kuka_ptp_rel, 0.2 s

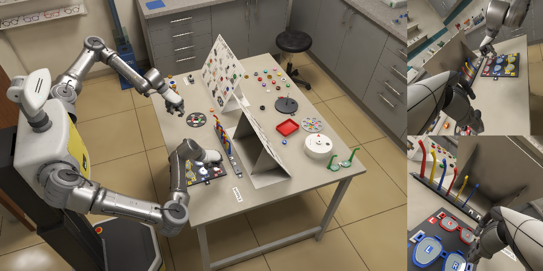R joints 54 32 -74 100 22 -77 85, 665 -42 45, 1 0 -100, 100 -2 1, 4, tips 17 37 122, 19 65 123, 7 49 68, -11 47 60. L joints 57 81 -74 126 64 -36 24, 570 271 153, 0 -1 -100, -72 70 0, 15, tips 16 -29 122, 18 -72 123, 7 -47 80, -11 -44 71. Torso joints 811. Base. Camera 411 -930 1298, 16 65 -74, 95 -31 -7

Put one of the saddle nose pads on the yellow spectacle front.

R: PTP_REL {A1 -1.46, A2 -0.49, A3 -1.67, A4 5.98, A5 -2.65, A6 -4.98, A7 3.29}
R: GRIP(0.0)
R: SET_thumb({thumb_x 0.0, thumb_y -0.9, thumb_z -0.1})
L: PTP_REL {A1 -0.05, A2 -0.06, A3 -0.02, A4 -0.06, A5 -0.07, A6 0.02, A7 0.01}
L: GRIP(14.7)
